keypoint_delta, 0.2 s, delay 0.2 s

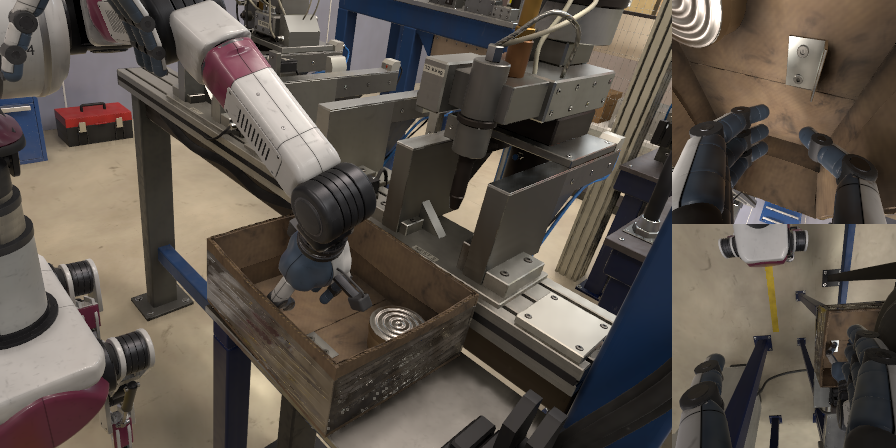R -261 160 589, 0 100 0, 75 0 66, 126, tips 0 -75 145, 23 74 147, 0 74 147, -23 74 147. L 7 467 607, -9 89 45, -75 24 -62, 32, tips 0 26 145, 23 -24 147, 0 -24 147, -23 -24 147. Camera 1349, 6 49 87, 99 -12 0

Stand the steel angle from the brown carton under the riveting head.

R500500500 L509491501494511451501524461t500500500i500500500m500500500r500500500
